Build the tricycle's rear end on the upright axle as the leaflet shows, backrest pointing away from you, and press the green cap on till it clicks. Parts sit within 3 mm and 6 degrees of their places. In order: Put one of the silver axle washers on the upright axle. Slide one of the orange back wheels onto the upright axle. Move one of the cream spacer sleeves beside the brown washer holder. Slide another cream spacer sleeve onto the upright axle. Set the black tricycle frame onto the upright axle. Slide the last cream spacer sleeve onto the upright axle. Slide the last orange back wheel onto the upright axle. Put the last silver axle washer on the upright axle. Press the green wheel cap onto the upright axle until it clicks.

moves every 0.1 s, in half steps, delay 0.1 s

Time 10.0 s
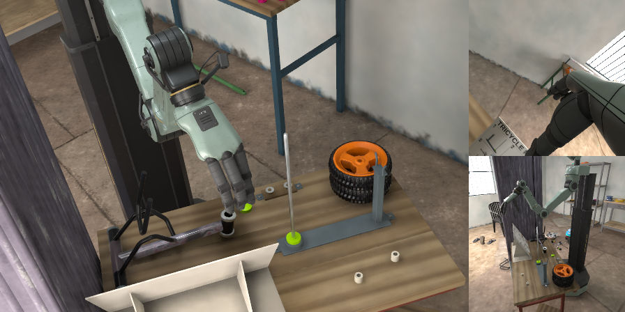C541 R475694456500600500550500413115t519487648i527625649m505626650r484626645e437707525

hold
Rm500498500
Ri497500500m500477498r500488501
Ri495500500m501448482r500451492
Ri493500499m502436455r502430465
Rm502454450r503441438
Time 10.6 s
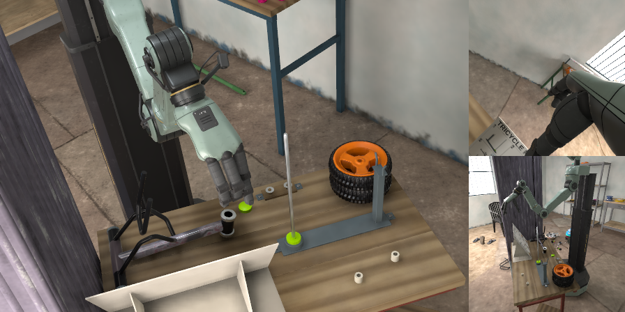C541 R475694456500600500550500413098t519487648i523624649m506584639r483591643e437707525

Rm502481465r503473445
Rr501495471
Rm500499493r500500491
Rm500500494r500500498
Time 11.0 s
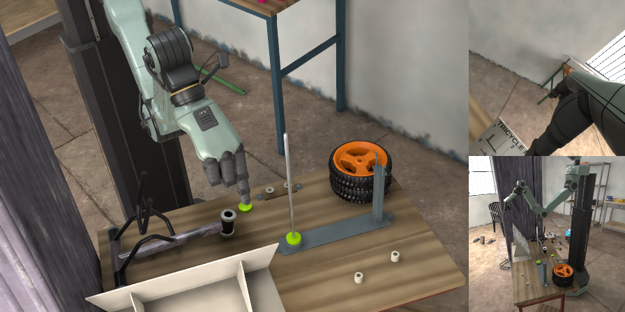C541 R475694456500600500550500413080t520487647i520621650m508553595r486548581e437707525

R500496500m500500496
R500484500e500484500
R500468500e498468501
R500456500e500458500
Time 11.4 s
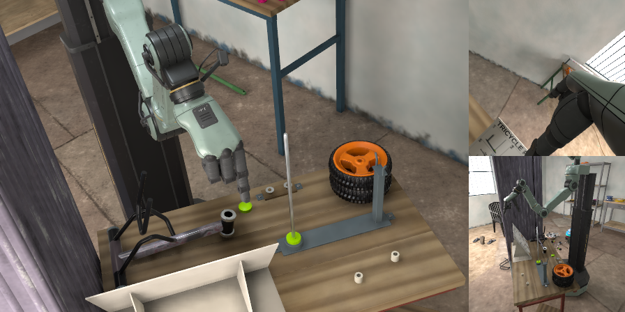C541 R475691456500600500550500413080t520487647i520621650m508553590r486548580e437705525

R498448501e502452496
R500450500e502454496
R500460500e500460500
R500462500e500462500
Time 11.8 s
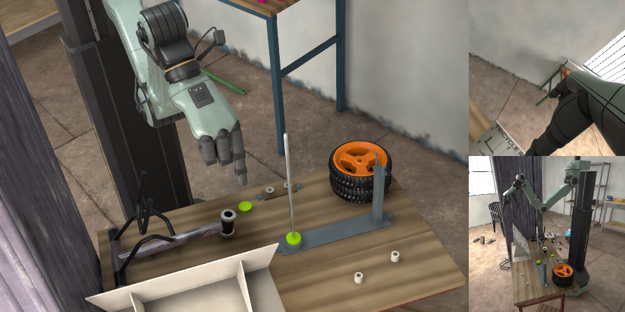C541 R475680456500600500550500413080t520487647i520621650m508553590r486548580e437695524

R500462500e500462500
R500462500e500462500
R501462502e501462502
R500466500e499464503
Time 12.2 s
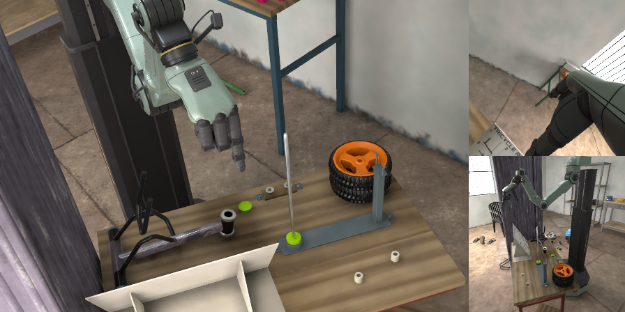C541 R475672456500600500550500413080t520487647i520621650m508553590r486548580e437686524

R500476500e497472507
R500490500
hold
hold
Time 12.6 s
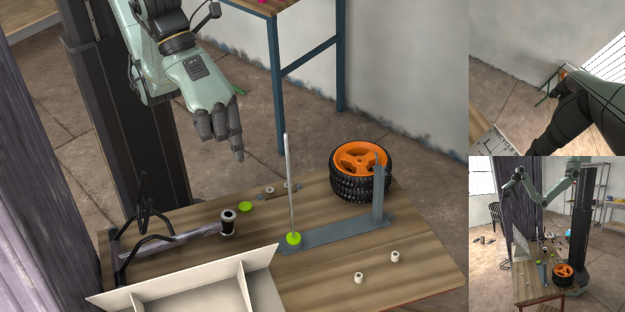C541 R475668456500600500550500413080t520487647i520621650m508553590r486548580e437680525

hold
hold
R499520514499496498500t500502500i500499500
R502546529498490497500t500505501i500496500
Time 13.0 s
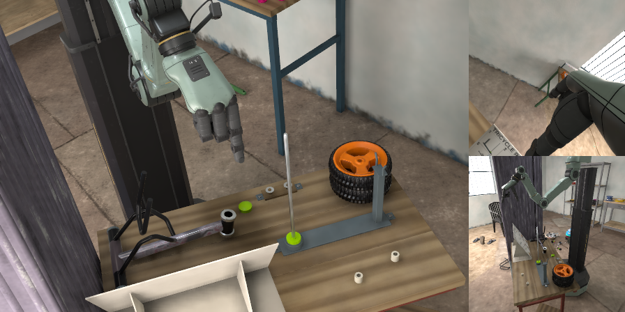C541 R475668456500600500550500414080t520487648i520621650m508553590r486548580e437681525

R503566543500486496500t500508501i500493500
R505578551501482495500t500509501i500494499
R506590560501478495500t500510500
R506594564504476495500t500510500i500495499
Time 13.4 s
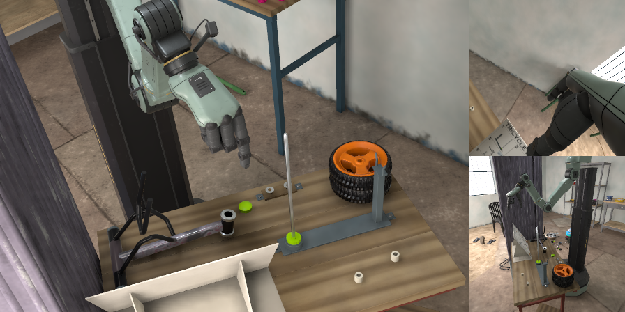C541 R476684466504600499560497420065t520497649i520610651m508553590r486548580e432693535

R505596567507476496500t500511500i500493500
R506596569507476496500t500509499i500491496
R505594570507476496500t500510493i500490490
R504594568505476497500t501511485i501490485
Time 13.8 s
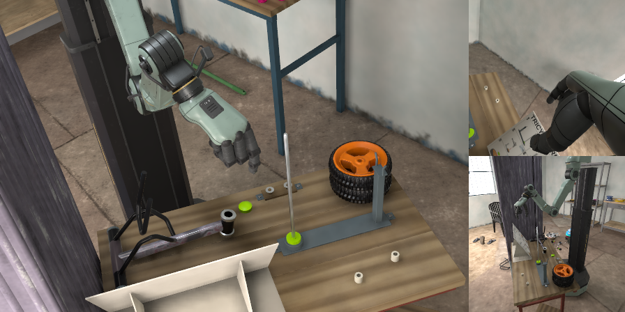C541 R478705482506600504574498433047t520510648i520600648m508553590r486548580e425706552

R502594569505478497500t502510484i502491485
R501594572505478497500t501506488i502491490
R501594572505478497500t501506494i501497496
R500594570503480498500t500505497i500497499
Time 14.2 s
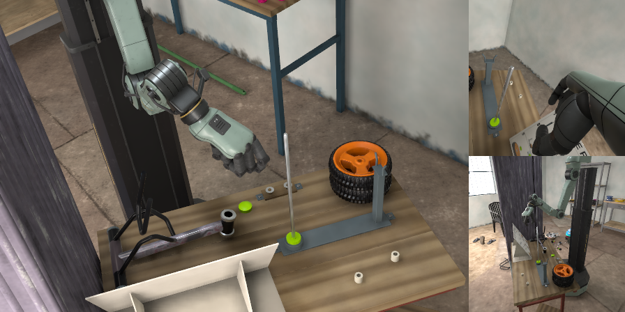C541 R478726498507599509585499447028t522522631i522587631m508553590r486548580e418715570

R502594569502480499500t500503498i500496500
R504594572502478499500
R509592572503478498500t500501500
R512594570503478498500t500502500
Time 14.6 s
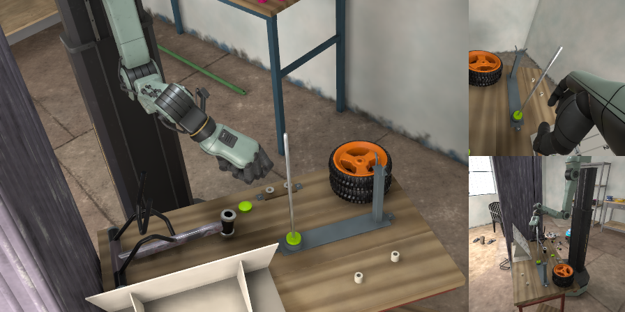C541 R479747514506599511592499462022t522526628i523583630m508553590r486548580e412719586

R517594567502478499500t501503500i501497499m500500499r500500499
R522592566504478500500t501501500i500500499m500499500r500501500
R523592568504478500500t500502500i500501500m500499500
R524592567504478500500t500501500m500500501
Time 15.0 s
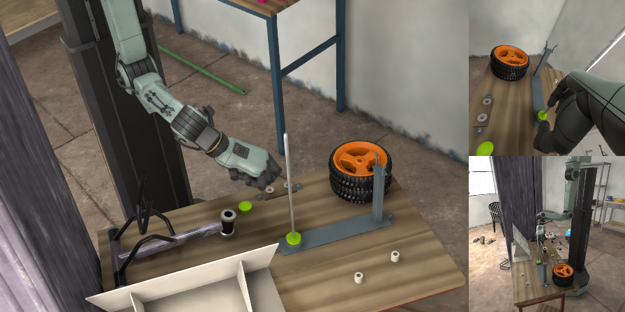C541 R484768529504599515598500478019t522529629i523582630m508552590r486549579e408720596

R525592569506478499500m500501500
R524588567506480499500r500499500
R519580563503484498500
R513570556502488499500
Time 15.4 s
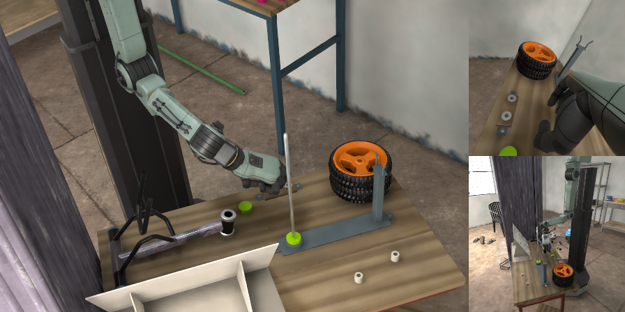C541 R489789545501598520600500495019t522530629i523583630m508553590r486549580e407720598

R506556545502492499500
R504540533
R501522518
hold
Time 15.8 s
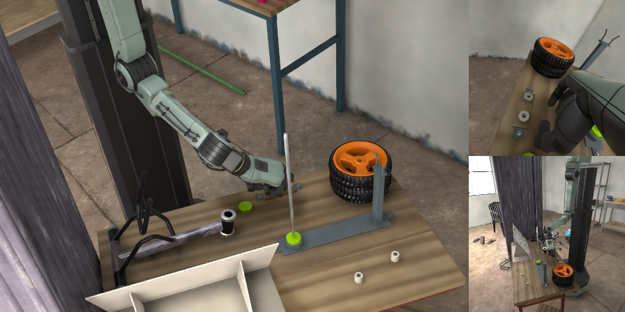C541 R490800554500598521600500500019t522530629i523583630m508553590r486548580e406720599

R500500500500500500500
hold
R500502500
R499514510
R498526520
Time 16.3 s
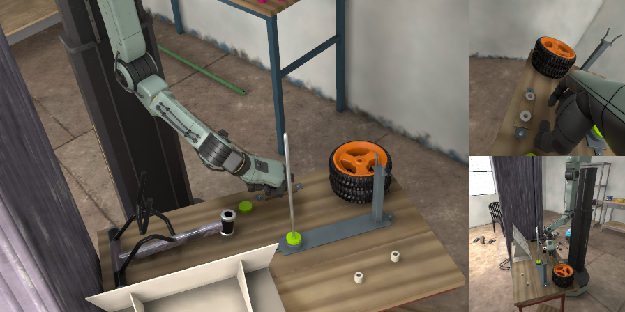C541 R490801554500598520600500500019t522530629i523583630m508553590r486548580e406720599

R496536528
R498538532500498500500
R499534526
R500526519
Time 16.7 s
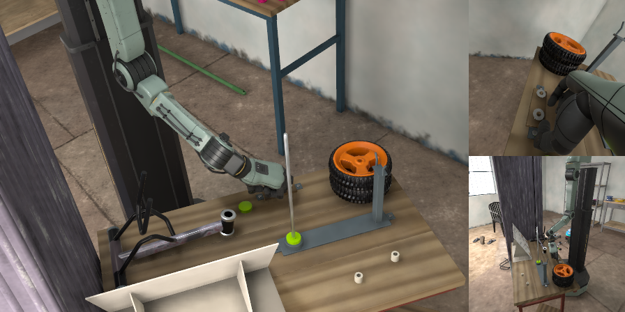C541 R490809561499598521600501501019t522530629i523583630m508553590r486548580e405720600

R500514512
R500504504
hold
hold
Rt500502500i500498500
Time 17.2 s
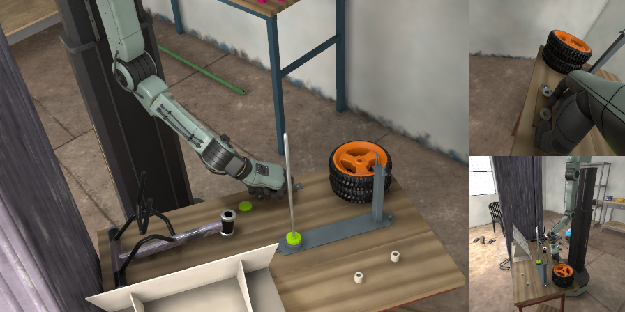C541 R490812563500598521600500501019t522530629i523583630m508553590r486548580e405720600

Rt500505500i500495500
hold
Ri501495500
Ri501495500
Rt500501500i501495500
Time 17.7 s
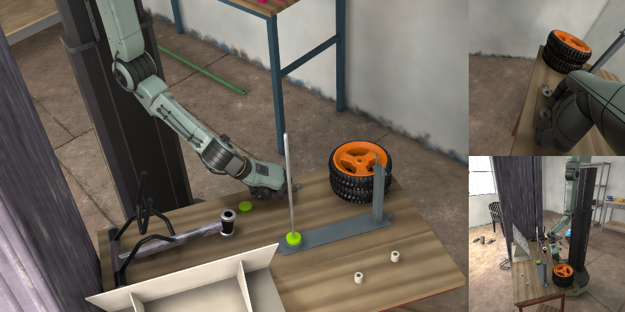C541 R490812563500598521600500501011t522535629i523577630m508553590r486548580e405720600

Rt500502500i500495500
Rt500503500i500495500
Rt500501500i500498500
Rt500501499i500498499m500500499r500500499
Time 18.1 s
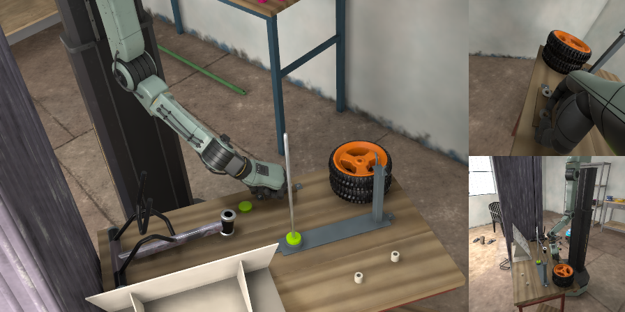C541 R490812563500598521600500501008t522536629i524573631m508553590r486548580e405720600

Rt501503498i501497498m500499496r500500496
hold
Rt500504498i501496498m500500496r500500496
Rm500500496r500500497
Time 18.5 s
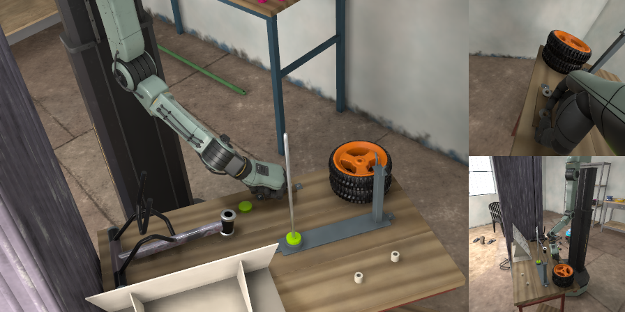C541 R490812563500598521600500501007t523536629i524573631m508552586r486548576e405720600

Rm500500496r500500497
Rm500500496r500501497
R500494500
R500488500m500501497r500501497
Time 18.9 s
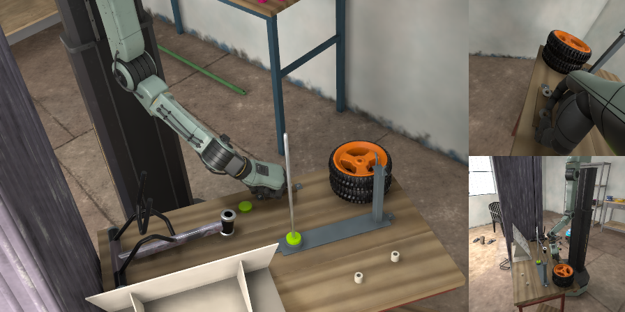C541 R490812563500598521600500501007t523536629i524573631m508552581r486549572e405720600

R500484500
R500484500
R500482500m500500499r500502499
R502476499
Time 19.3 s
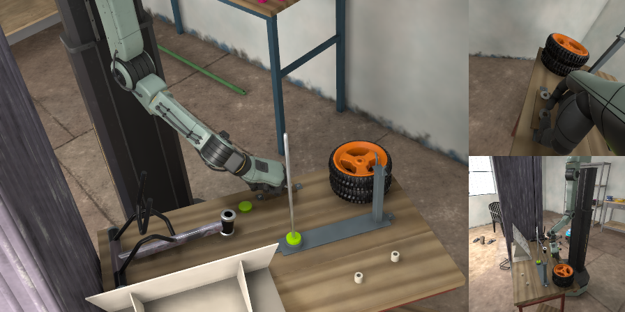C541 R490808563500598521600500500008t523536629i524573631m508553579r486549570e404720601

R508462493501504502500
R516448483499508503500
R526430473499510505500
R532416464500514507500
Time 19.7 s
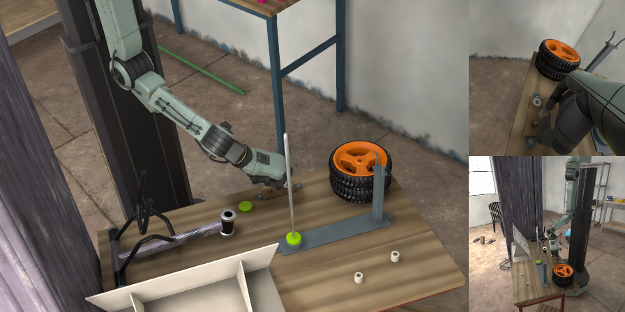C541 R492798560499598520600502496008t523536629i524573631m508553578r486551569e402720602

R533404459500518507500
R531398455499520505500
R530396454498520504500
R529396455496518505500
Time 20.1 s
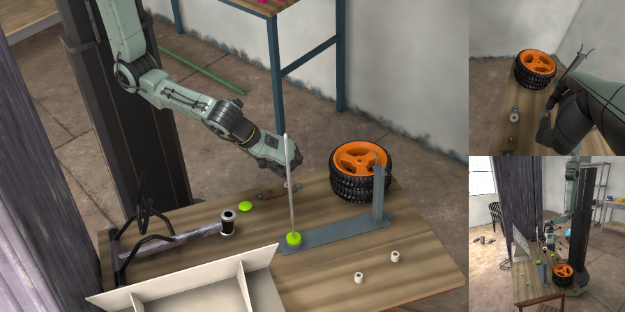C541 R499777551498598519598506482008t523536629i524573631m508553578r486551569e406720599

R532394457495518503500
R536396459496518500500
R537396464495518499500
R536394467493518497500
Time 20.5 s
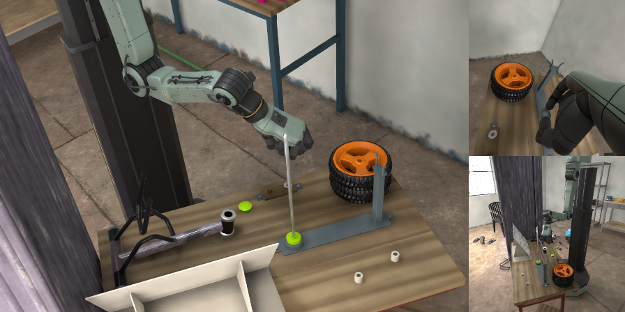C541 R507753541499599516594506468008t523536629i524573631m508553578r486551569e413719592

R532394464492522495500
R527394460493526492500
R511398453496530493500
R495408445500536496500
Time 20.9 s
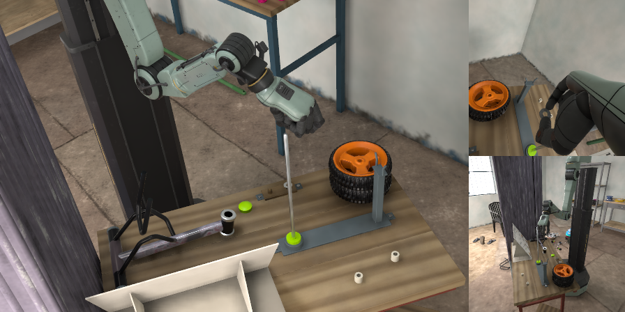C541 R513729532507599510587499451008t522536629i524573631m508553578r486551569e423717585

R475422436502542496500
R460438433504546495500
R453462437505544497500
R453484446506540499500
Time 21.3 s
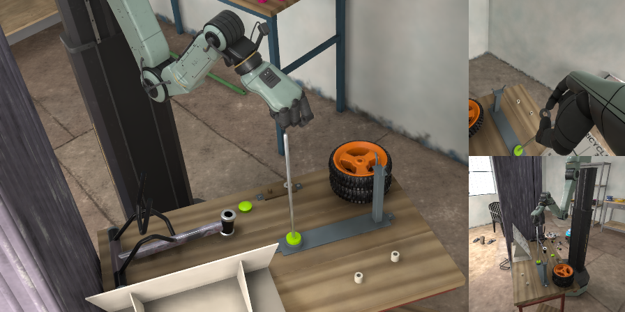C541 R507713518514599509566498425008t522536629i524573631m508553578r486551569e429715578

R463510462504530500500
R477526477502518499500
R490522492
R496510498
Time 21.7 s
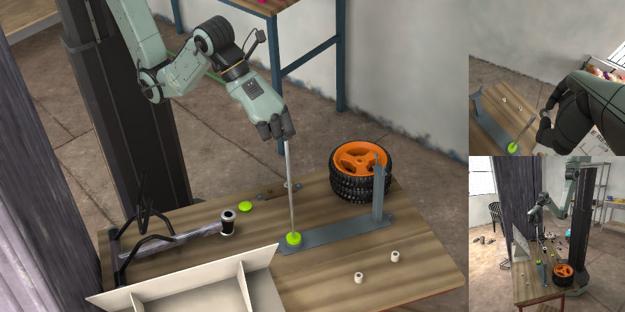C541 R500715511517598510550500414008t522536629i524573631m508553578r486551569e426715577

hold
hold
R507502508
R514504512
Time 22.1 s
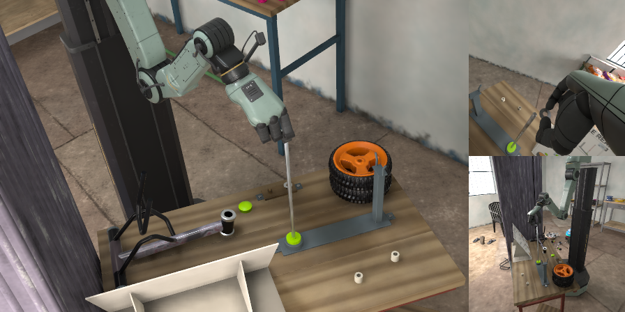C541 R500716511517598509550500414008t522536629i524573631m508553578r486551569e426715578

R515506514
R514506512
R509508506
R501510502
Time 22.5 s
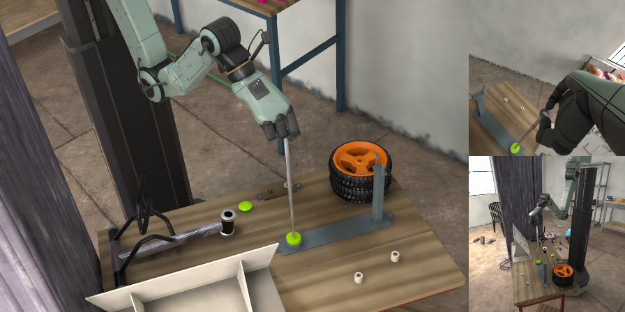C541 R503717513517598509550500414008t522536629i524573631m508553578r486551569e426715579

R498510501
R500508500
R500508500
R500510500
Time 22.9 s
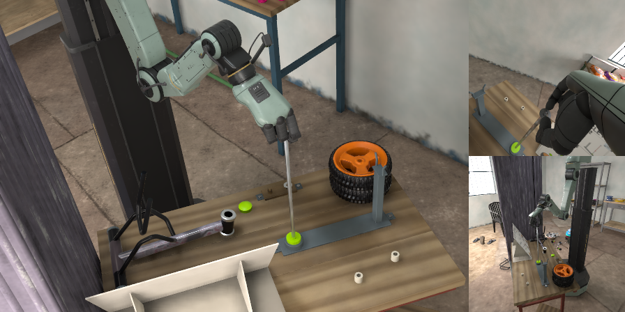C541 R503719514517598509550500414008t522536629i524573631m508553578r486551569e425716580

R500510500
R500508500
R500508500
R500508500
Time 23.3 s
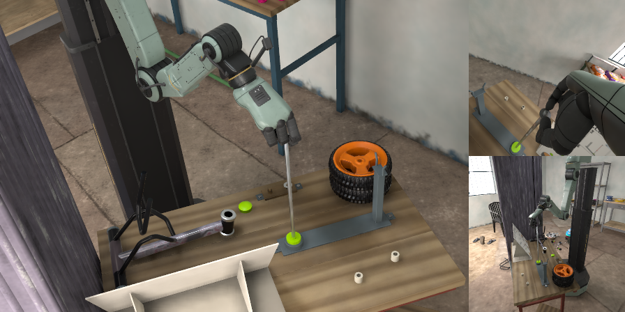C541 R503721514517598509550500414008t522536629i524573631m508553578r486551569e425716581

hold
hold
hold
R499518498504502495500
R497542499507502489500
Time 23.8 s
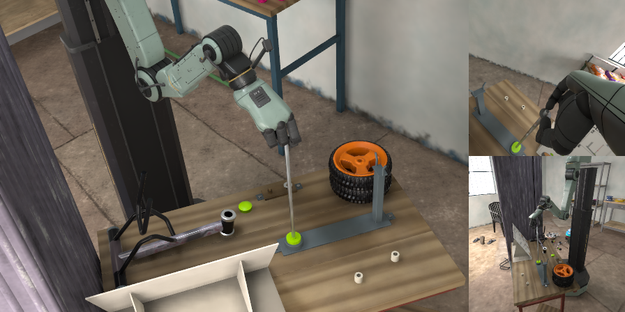C541 R503722514517598509550500414008t522536629i524573631m508553578r486551569e424716581

R497564499510500482500
R497578499513500478500
R497592499509500480500
R499602498506500487500
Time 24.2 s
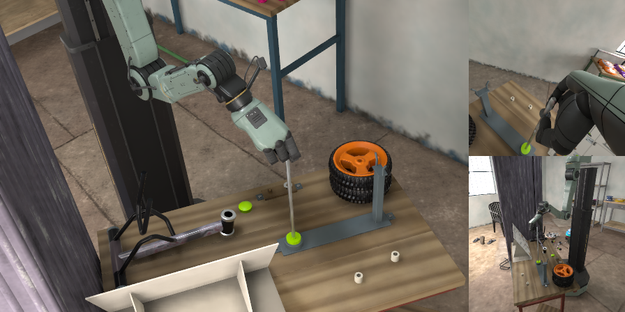C541 R503735514528595517550501413008t522536629i524573631m508553578r486551569e417718587

R500606500503500493500
R500608500
R500608500
R498606501
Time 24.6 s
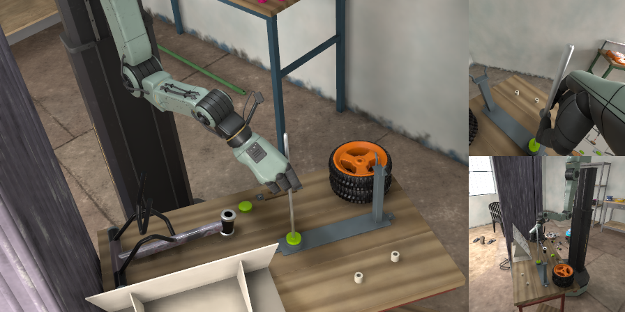C541 R504758514533592520551501414008t522536629i524573631m508553578r486551569e412719592

R500606500
R500606500
R500606500
R500602500
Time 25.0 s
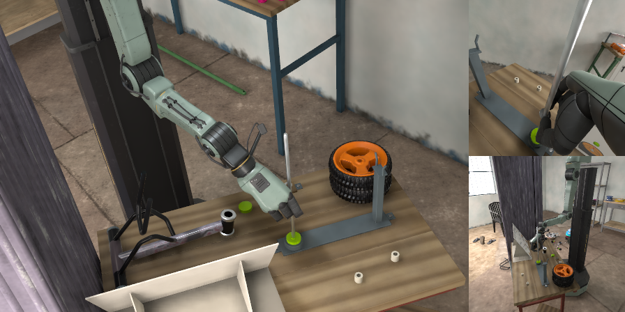C541 R504782514533592520551501414007t522536629i524573631m508553578r486551569e411719592

R500590500
R500576500
R500556500
R500536500
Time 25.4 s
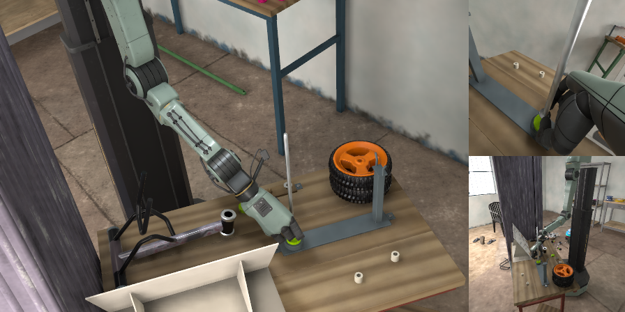C541 R503802514534592520550501414007t522536629i524573631m508553578r486551569e415719588

R498518501
R500506500
hold
hold
